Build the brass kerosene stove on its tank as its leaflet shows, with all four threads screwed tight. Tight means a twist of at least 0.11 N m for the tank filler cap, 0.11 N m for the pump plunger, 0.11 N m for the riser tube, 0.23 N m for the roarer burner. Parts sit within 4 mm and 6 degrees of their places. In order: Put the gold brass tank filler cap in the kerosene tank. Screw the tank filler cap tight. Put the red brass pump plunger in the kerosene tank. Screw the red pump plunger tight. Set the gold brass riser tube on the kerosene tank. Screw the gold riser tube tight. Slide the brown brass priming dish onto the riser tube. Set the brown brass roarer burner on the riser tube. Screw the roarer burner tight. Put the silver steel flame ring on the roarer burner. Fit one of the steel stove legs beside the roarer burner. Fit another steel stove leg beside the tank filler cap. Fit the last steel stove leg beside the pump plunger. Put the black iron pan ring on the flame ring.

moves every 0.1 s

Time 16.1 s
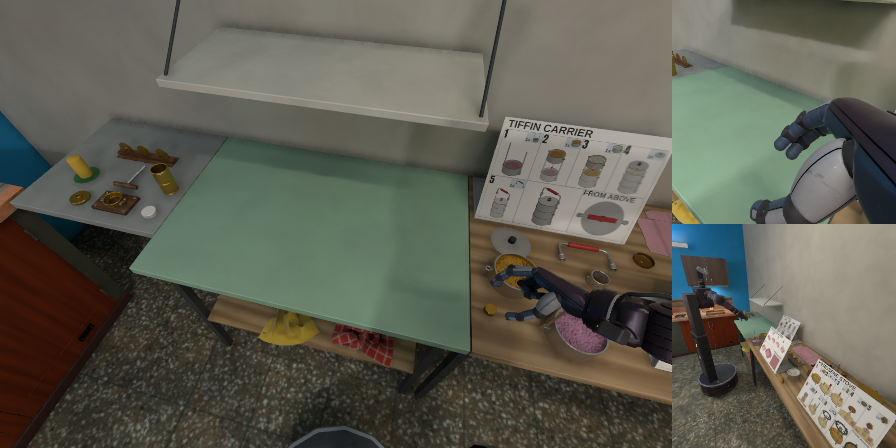C552 R575629311437577505492487599045t513510604i520568605m505568605r491534556l482533550e617556237

R509511506491518499500
R509511506491518498500
R508510507491517498500
R508510507492517498500
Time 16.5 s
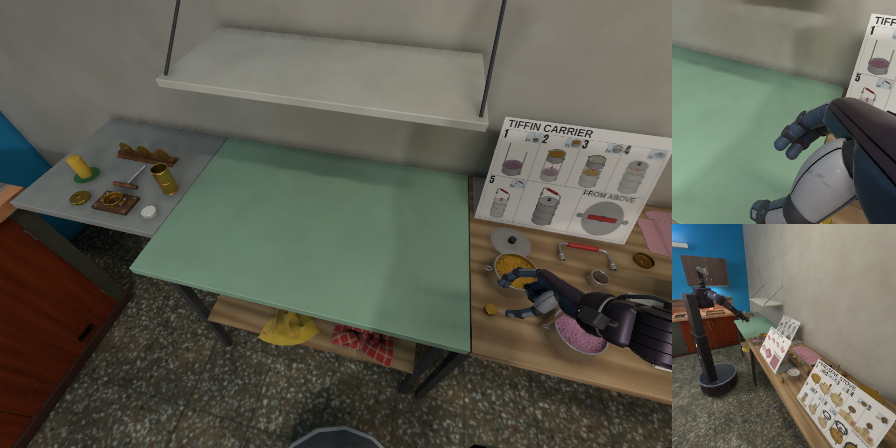C552 R579633313440580510517500598045t513510604i520568605m505568605r491534556l482533550e617556238

R508511507492518498500
R508511507492518497500
R508511507492518496500e500502512
R508511508493518496500e500500516
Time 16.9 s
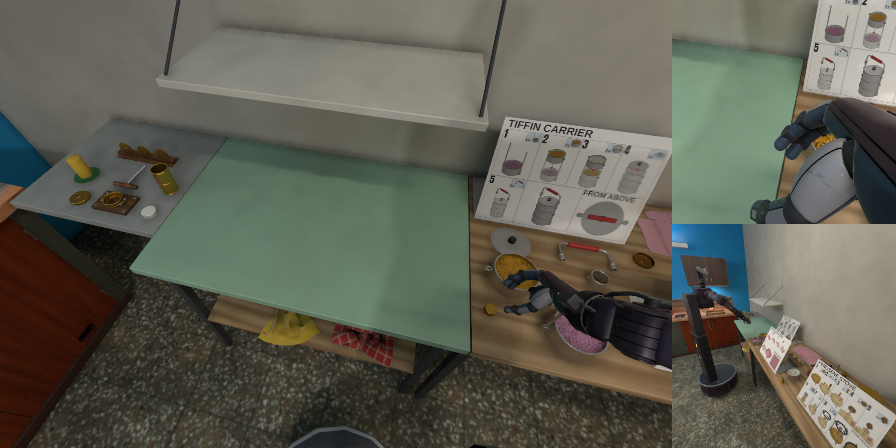C552 R583638316447583516542509590045t513510604i520568605m505568605r491534556l482533550e617557241

R508512508493518496500e500500519
R507512508493518496500
R507512507493518495500
R507512507493518494500
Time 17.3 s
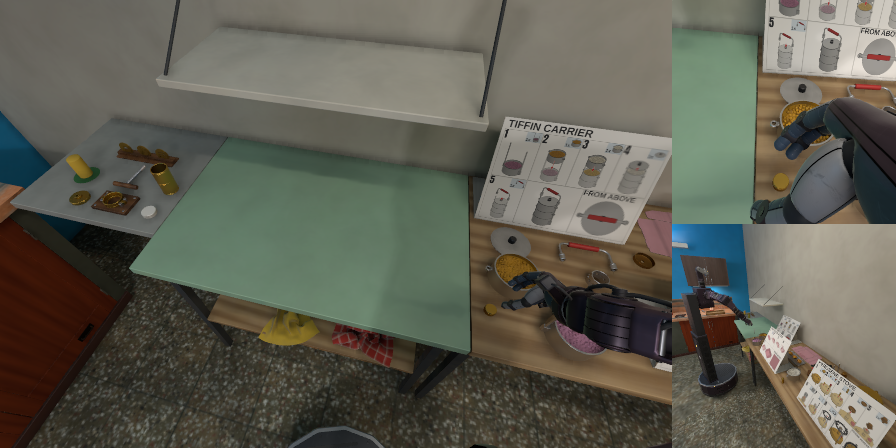C552 R587643319457588520564515575045t513510604i520568605m505568605r491534556l482533550e616557249

R507513507493518494500
R506513507494519494500
R506513506494518494500
R505514506494518493500e492510526
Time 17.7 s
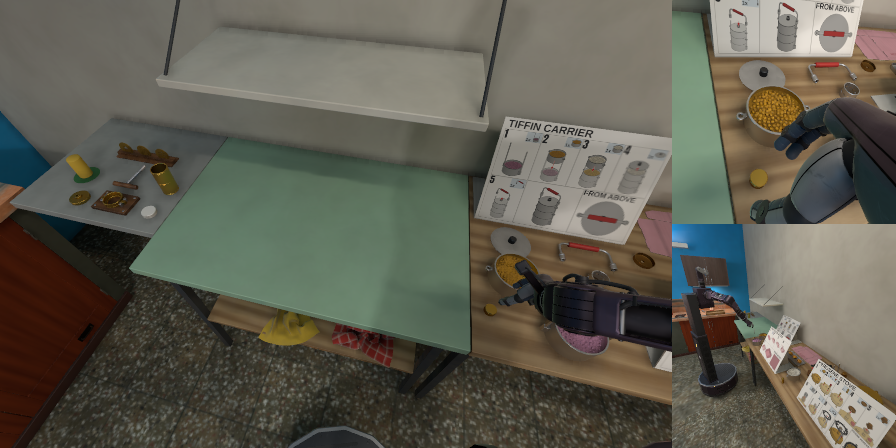C552 R590649322470593522583514554045t513510604i520568605m505568605r491534556l482533550e614559259

R505514507494518492500
R504515506494518492500
R505515507495517492500
R506519507496515492500
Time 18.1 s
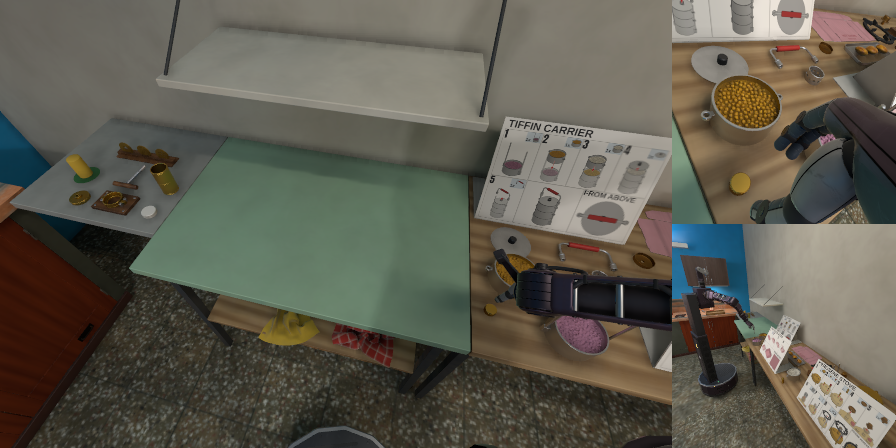C552 R594656325485597520595508531045t513510604i520568605m505568605r491534556l482533550e610564271

R505518506497512493500e487518519
R502510503
hold
R499499499
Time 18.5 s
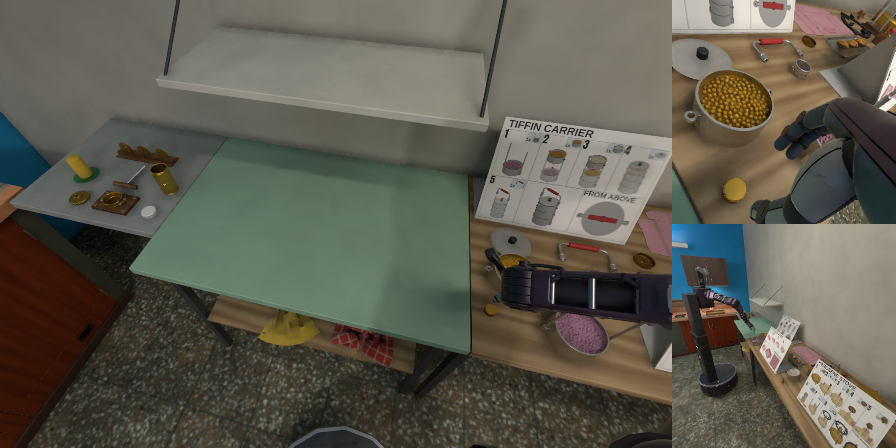C552 R595660326491598519597504523045t513510604i520568605m505568605r491534556l482533550e606569276

hold
hold
hold
R498499500
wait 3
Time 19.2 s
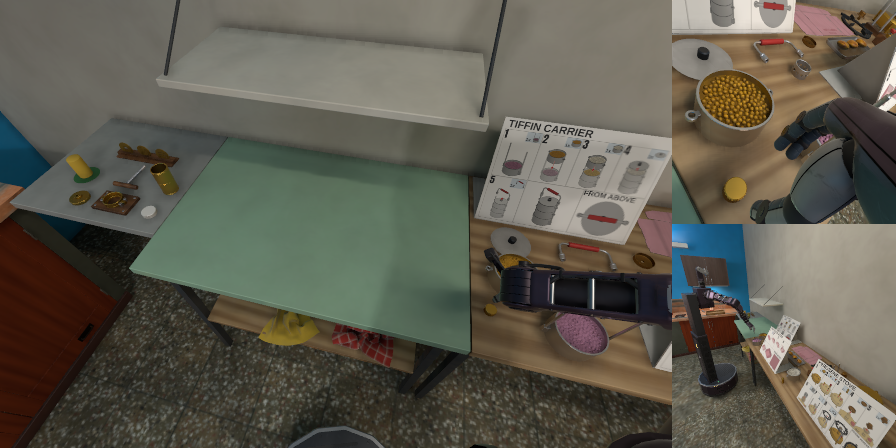C552 R595660326491598519597504523045t513510604i520568605m505568605r491534556l482533550e606569276

R503519504502499499500
R506538507503498498500
R506542506503498498500
R503532503503499498500
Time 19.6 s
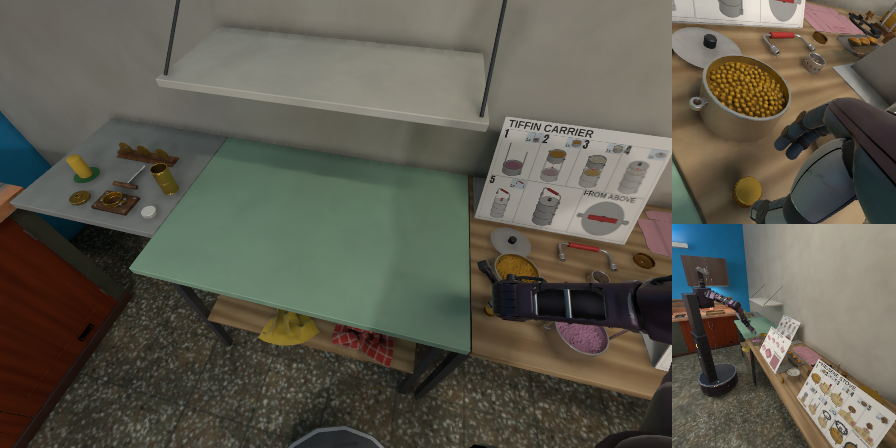C552 R597673328493597522597501526045t513510604i520568605m505568605r491534556l482533550e602576279

R500518500
hold
hold
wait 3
R500500499
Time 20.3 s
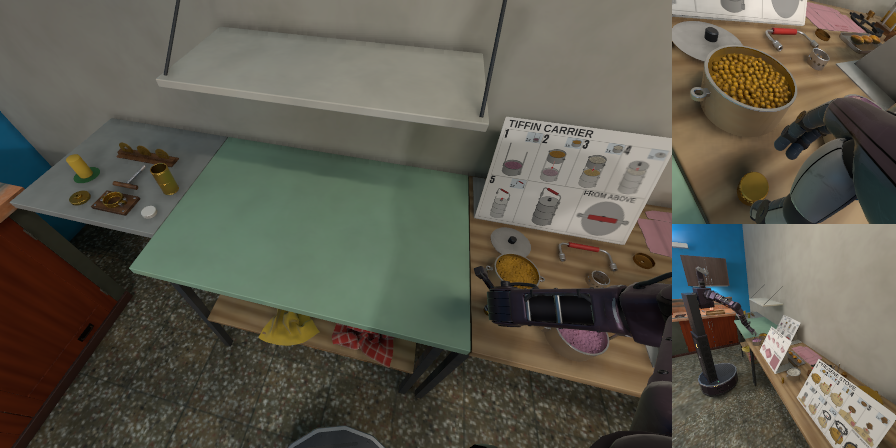C552 R597676329494597524597500526045t513510604i520568605m505568605r491534556l482533550e600580280

R501499499
hold
hold
R499500500
hold
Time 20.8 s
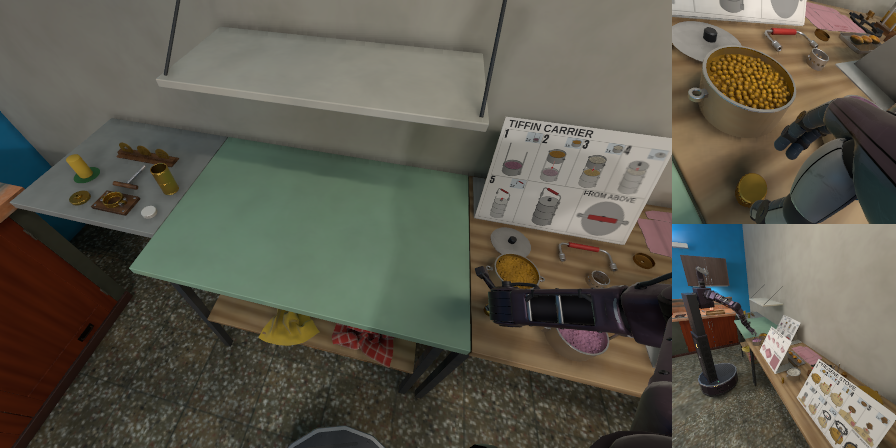C552 R597676329494597524597500526045t513510604i520568605m505568605r491534556l482533550e600580280

R498504501e499506498
R497511503e495513498
R497516503e492517500
R497517503
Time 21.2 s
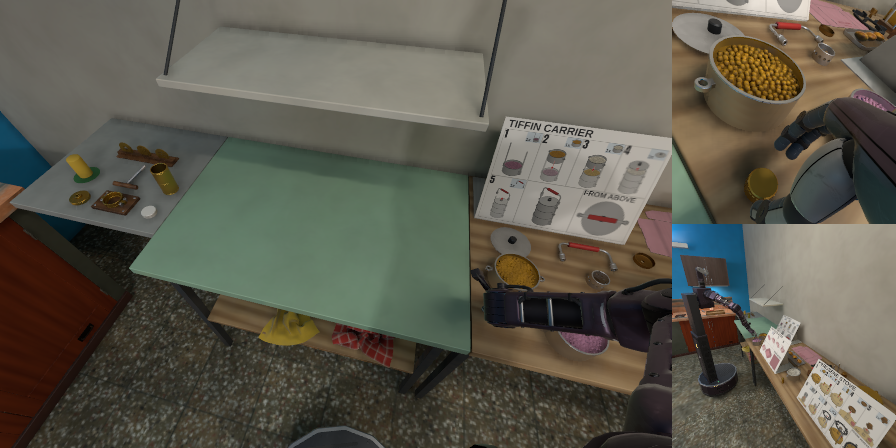C552 R597681330494597523597500526045t513510604i520568605m505568605r491534556l482533550e598584280

R498516502t500504500i500498500m500499500
R498514501t501514498i500493499m500494499r500500498l501500499
R498511499t500506500i500497500m500498500r500500499l501500500
Rt501515497i500492499m500492499r500500498l500500499
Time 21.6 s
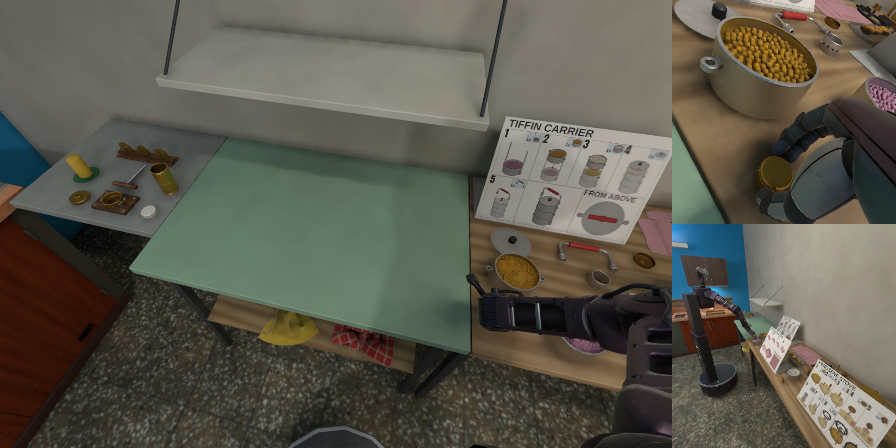C552 R597686330494597523597500526032t513519604i520563605m505565604r491534555l482533549e595588281

Rt499494501i500502500m500501501r500500501l500500501
Rm500501501
hold
hold
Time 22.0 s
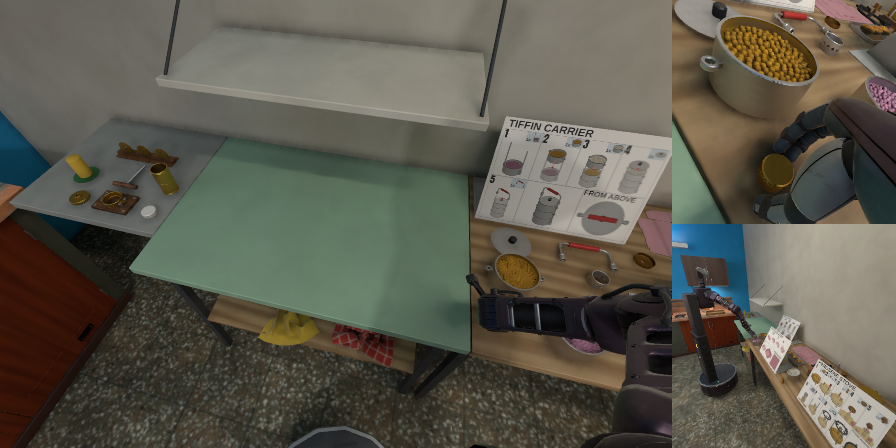C552 R596686330494597524597500526039t512514604i520565605m505565605r492534556l482533550e595589281

R499500500
R499501500
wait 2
Rt501507500i500495500m500494500
Rt501503500i500498501m500498500
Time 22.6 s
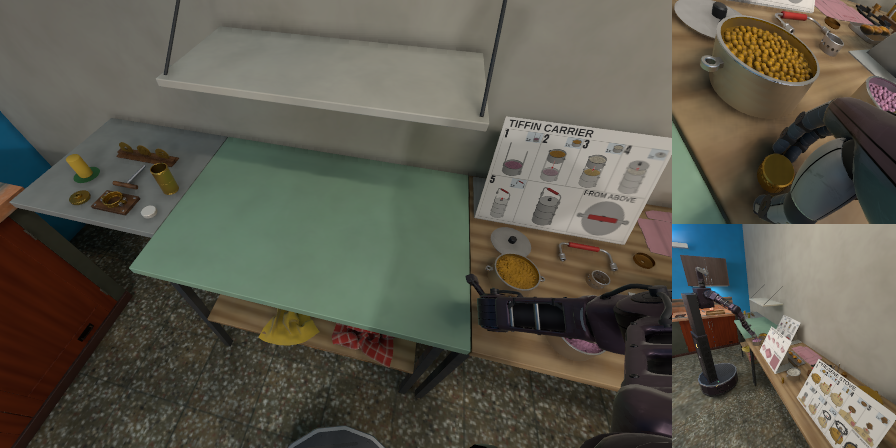C552 R597686330494597524597500526034t512516605i520563605m506563605r492534556l482533550e594589281

Rt501507499i500498500m500497499r500500499l500500499
Rt500508499i500497500m500496499r500500497l500500498
Rl501500498
Rt500505499l501500498
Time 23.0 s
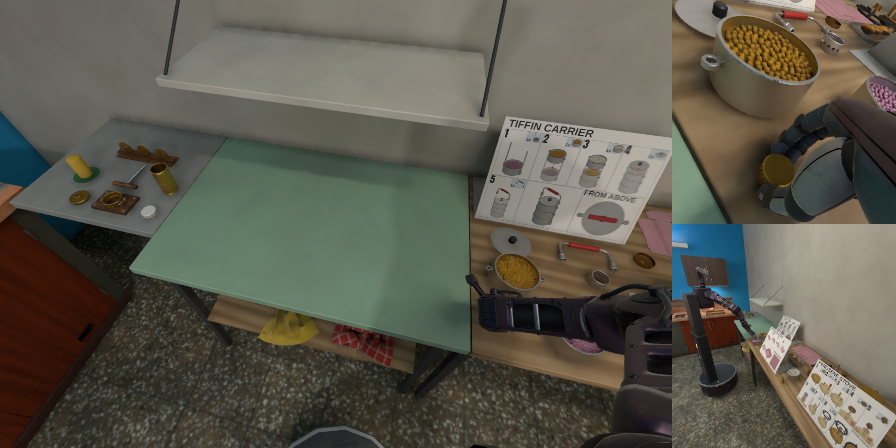C552 R596686330494597524597500526024t513523604i520560605m506560604r492534553l482533548e594589281

Rt500504499i500497499m500496500r500500498l501500498
Rr500500498
Rr500500498l500500498
Rt500504499i500498500r500500498l500500498
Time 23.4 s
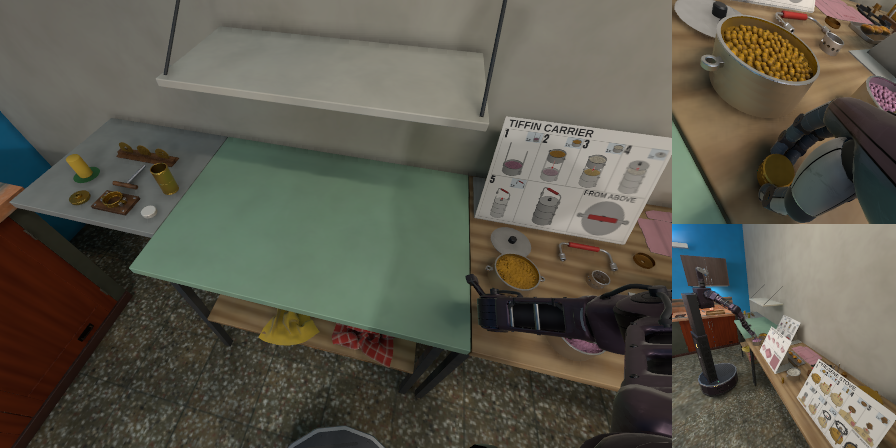C552 R596686330494597524597500526023t513523604i520559605m506559605r492533551l482533546e594589281

hold
Rt501505499r500501498l500501499
Rl500501499
R499498500
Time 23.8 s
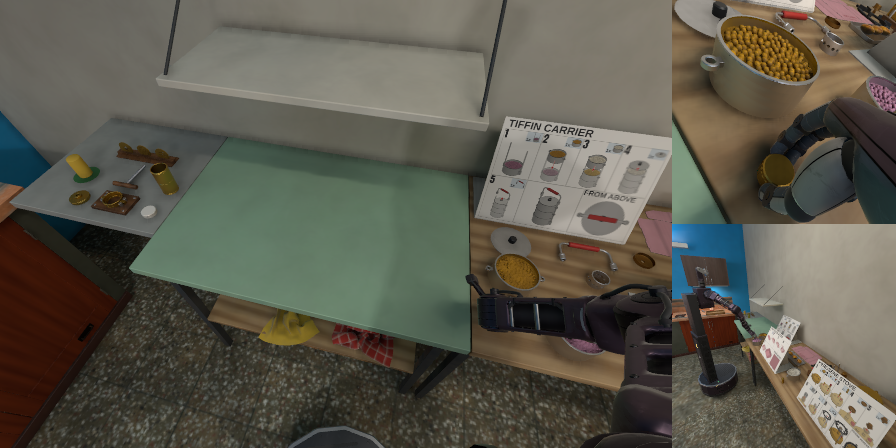C552 R596686330494597524597500526023t513524604i520559605m506559605r492534549l482534544e594589281

R499487499502498501500e511495488
R500474499505495502500e521486481
R502459498507493504500
R501450499509492505500i499497500m499496499r500501499
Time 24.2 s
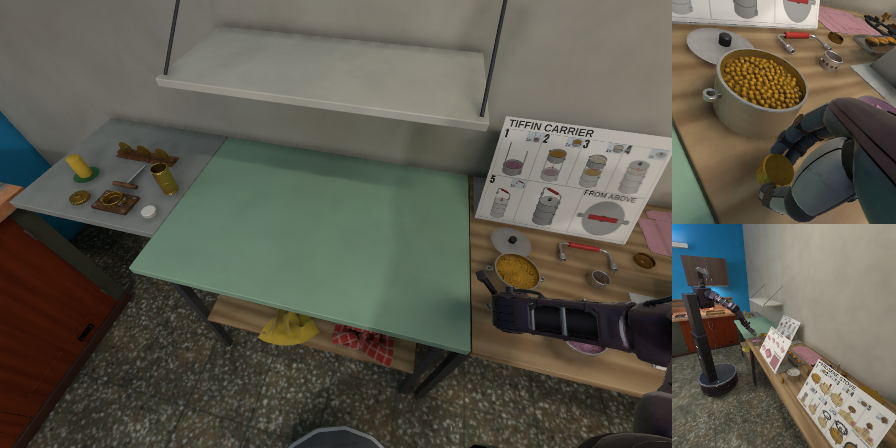C552 R597674330488595529594502533023t513524604i520559605m506559605r492534549l482534544e601583275

R501445500509491505500
R500445501509491505500
R500451501508490504500
R500458501508488502500
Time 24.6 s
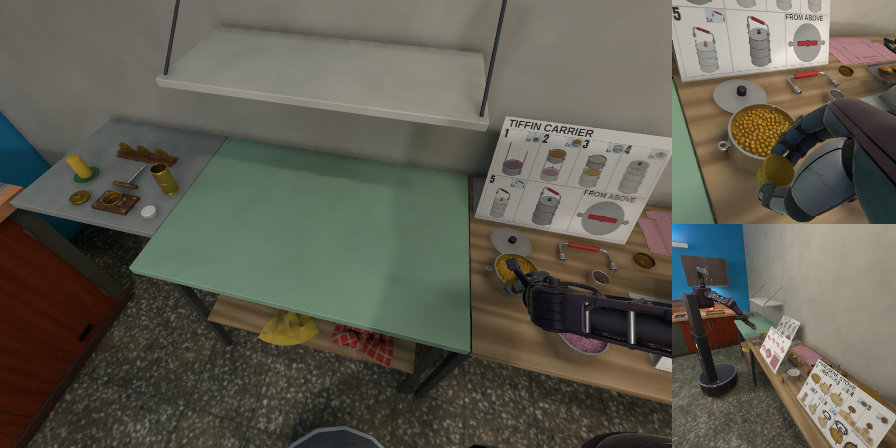C552 R597653331478590538589502545023t513524604i519559605m505558605r492535548l482534544e611569264

R500465501507485501500
R500469501506483500500
R501472501506482499500
R501474502506481498500
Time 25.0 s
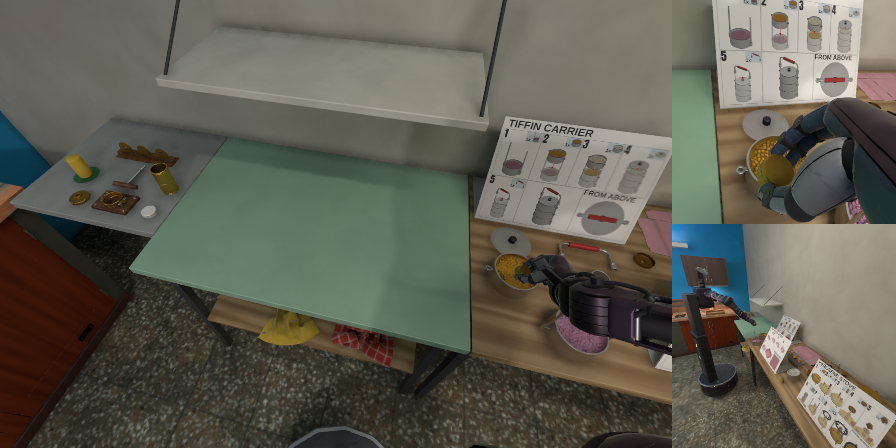C552 R597641331469587540576497565023t513523604i519559605m505558605r492535548l482534544e615560255

R500475502506481498500t499506499i500497499
R500474502505482498500
R500474502505482498500
R500474503506482497500
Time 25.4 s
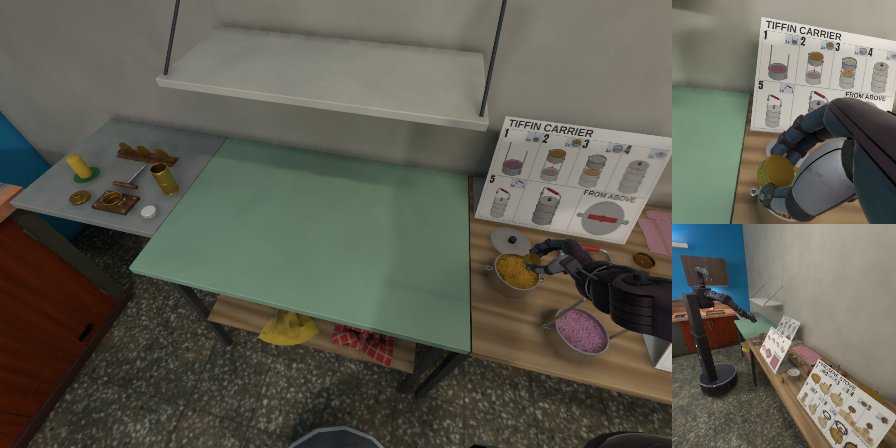C552 R597631332462585537555489582022t512523604i520558605m505558605r492535548l482534544e617554249

R500474503506482497500
R501473504505482497500
R501473504505482496500
R500473505505482496500
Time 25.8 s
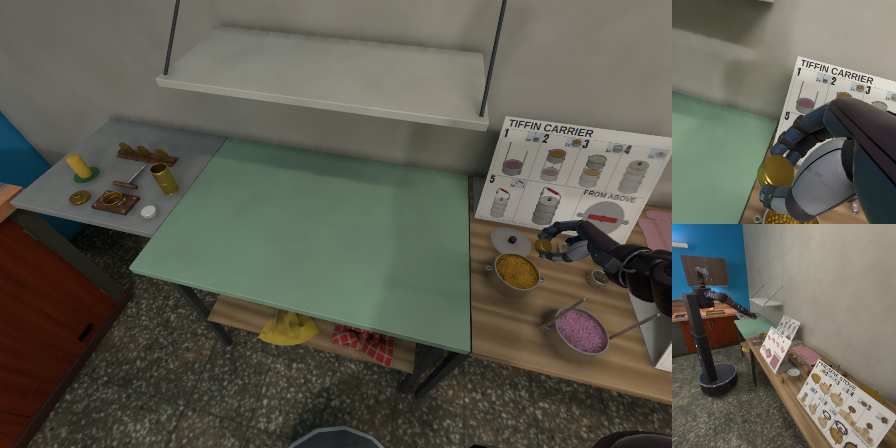C552 R598620333458584533532480593022t512523604i520558605m505558605r492535548l482534544e617551243

R500473506505482496500e500505491
R500473508505482496500e500504497
R500475512505482496500
R501480516505482495500
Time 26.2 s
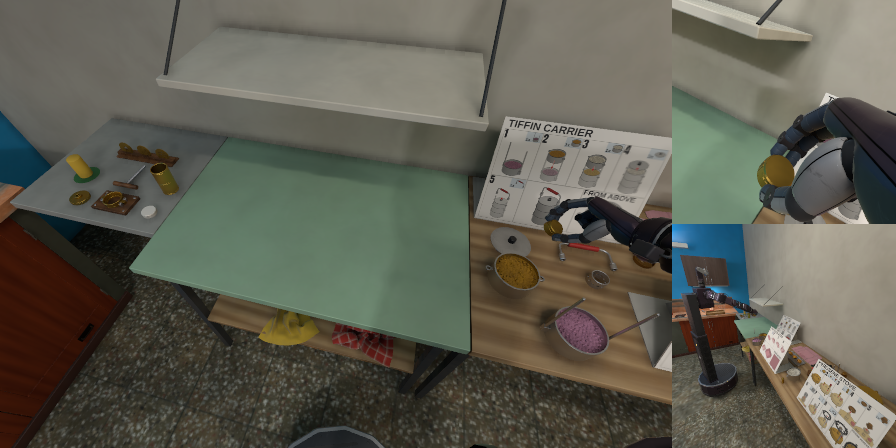C552 R598610337455585527506472596022t512523604i520558605m505558605r492535548l482534544e617552242

R498488520505482495500
R493496522505482495500
R486503520504483494500
R480507516504483494500t502506499m501496499
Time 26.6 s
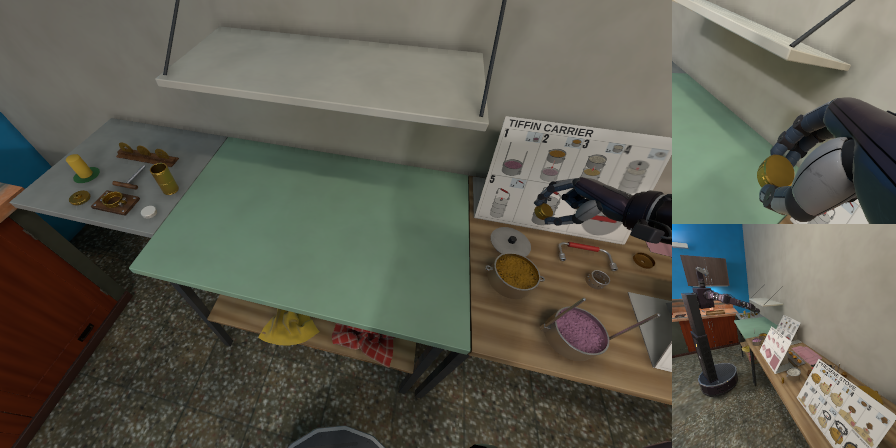C552 R595609345456587521479467592022t512523604i520558605m505558605r492535548l482534544e616555252

R475510511504483494500
R474511508503482494500
R476511506502484494500
R479510505502487494500
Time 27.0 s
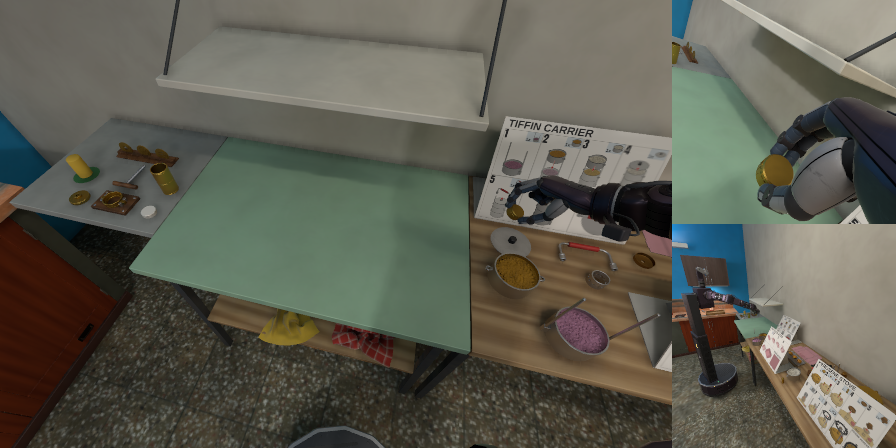C552 R586614348459590514455466583022t513523604i520558605m506558605r492535548l482534544e614557262

R486506502501492496500
hold
hold
R499499499
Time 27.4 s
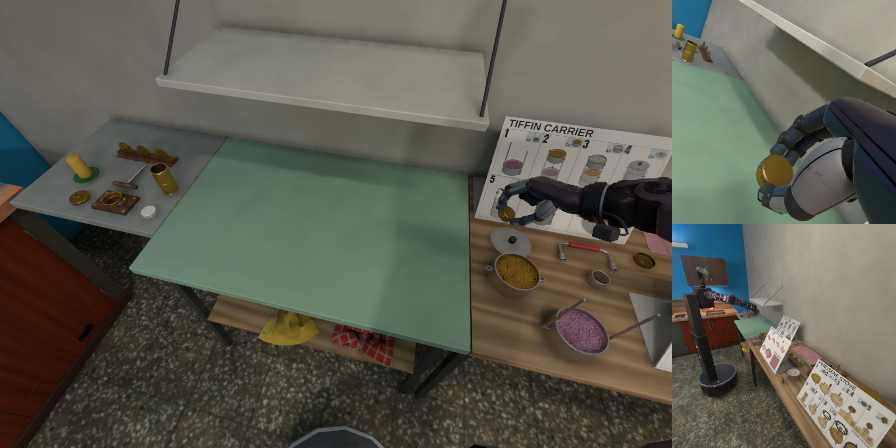C552 R583615348460591513450467580022t513523604i520558605m506558605r492535548l482534544e613558265

hold
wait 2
R497499500
hold
R498499499
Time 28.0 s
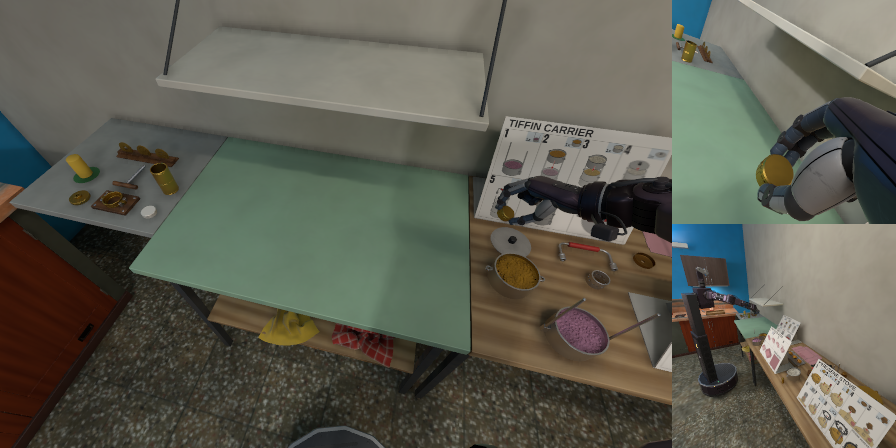C552 R583615348460591513450467580022t513523604i520558605m506558605r492535548l482534544e613558265

hold
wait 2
Rt499507499i500498500 B500498500
B499495500
B499492500
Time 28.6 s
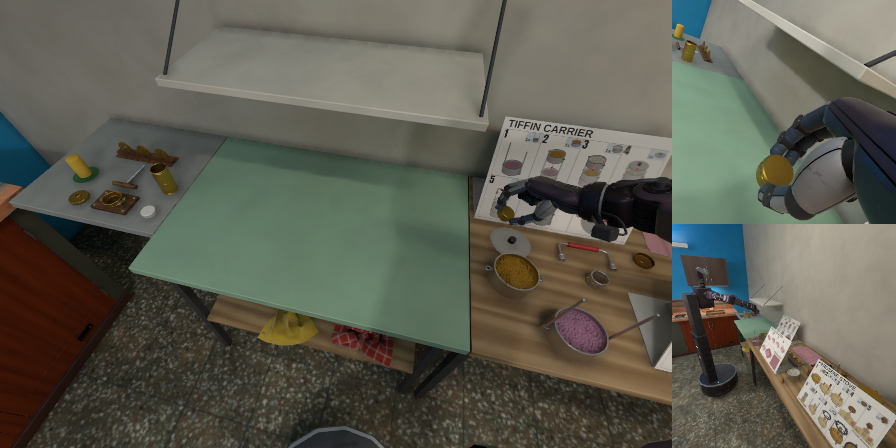C552 R583615348460591513450467580022t513523605i520558605m506558605r492535548l482534544e613558264

B499490500
Rt501505499 B499488500
Rt501504499i500499500m500497499r500500501 B498485500
Rl500500501 B498482500
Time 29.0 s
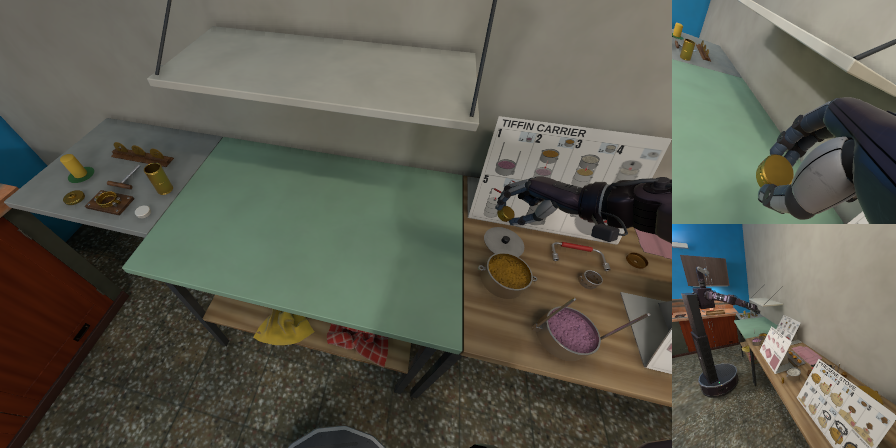C552 R583615348460591513451467580023t513523605i520558605m506558605r492535548l482534544e613558264

B498480500
Rr500500501 B498478500
B497475500
B497473500
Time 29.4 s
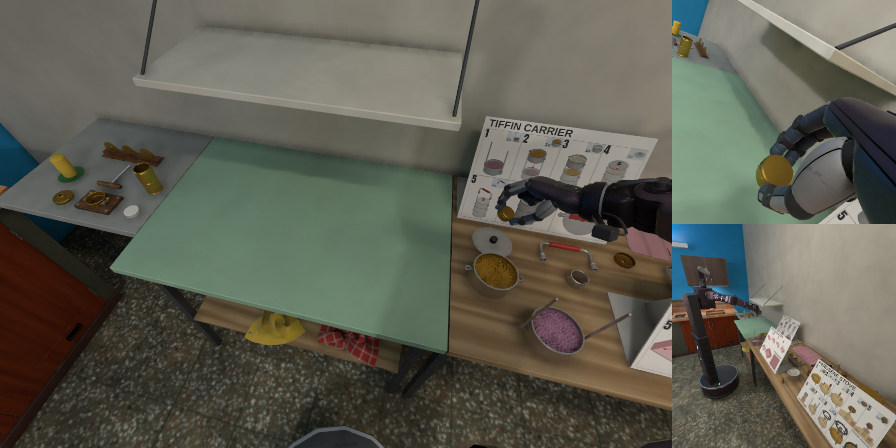C552 R583615348460591513451467580023t513523605i520559606m506558605r492535549l482534545e613558264

B497471500
B497468500
B496466500
B496464500
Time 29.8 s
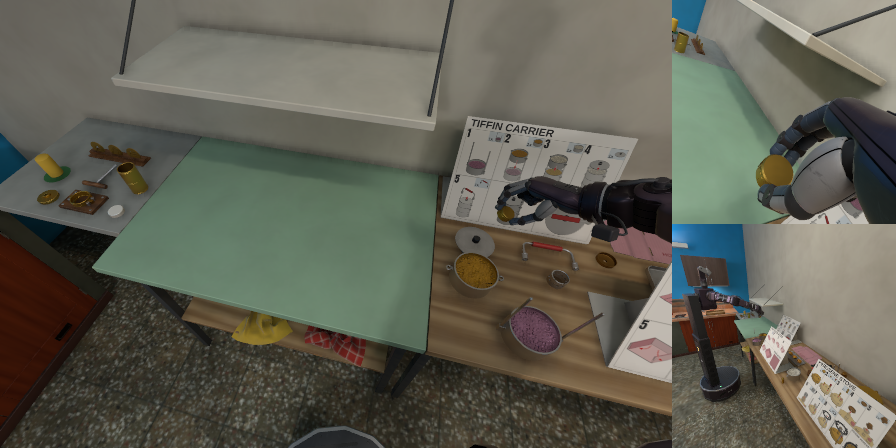C552 R583615348460591513451467580023t513523605i520559606m506558605r492535550l482534545e613558264

B495462500
B495459500
B495457501
B496455501
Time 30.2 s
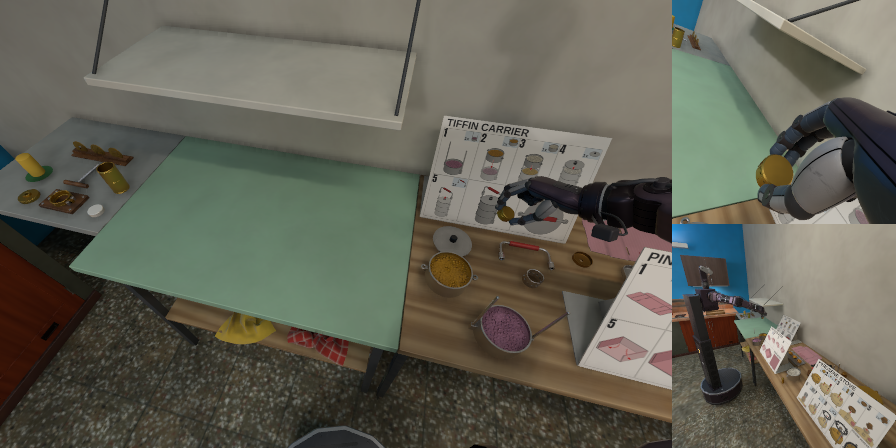C552 R583615348460591513451467580023t513523605i520559606m506558605r492535550l482534545e613558265

B495454500
B495452500
B495451500
B494449500
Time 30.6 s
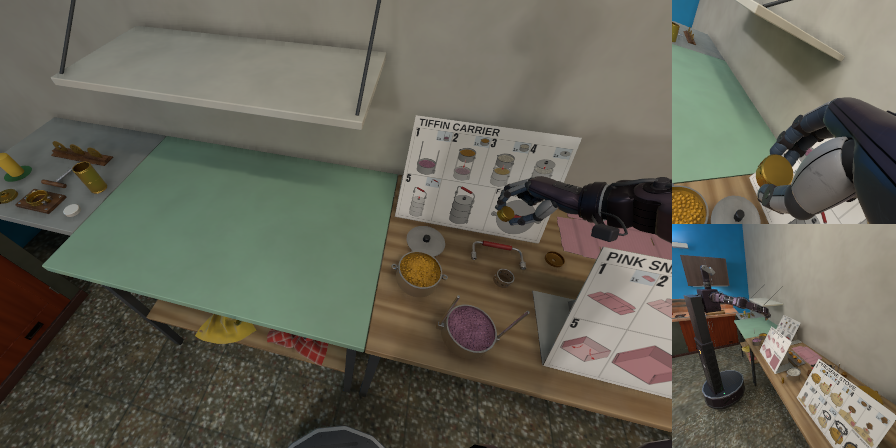C552 R583615348460591513451467580023t513523605i520559606m506558605r492535550l482534545e613558265

B494447500
B494446500
B494444500
B494443500
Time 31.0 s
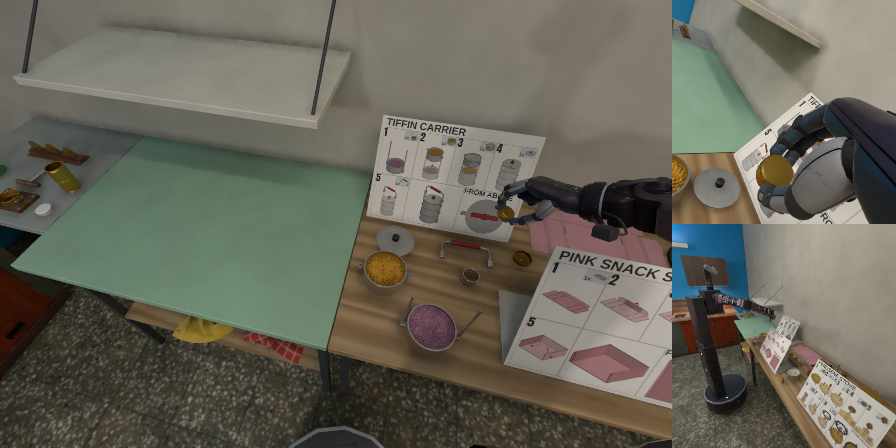C552 R583615348460591513451467580023t513523605i520559606m506558605r492535550l482534545e613558265

B494443500
B493441500
B493439500
B493439500
